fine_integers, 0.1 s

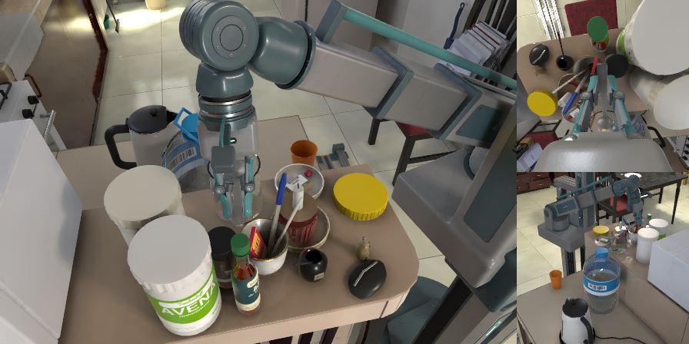R 25 657 428, -26 9 -96, 34 94 0, 13. Base. Camera -300 751 842, 64 -25 -72, -41 -91 -4
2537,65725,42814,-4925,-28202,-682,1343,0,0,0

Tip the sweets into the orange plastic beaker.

1322,66229,42814,-4994,-28779,-770,14,1,-1,-1
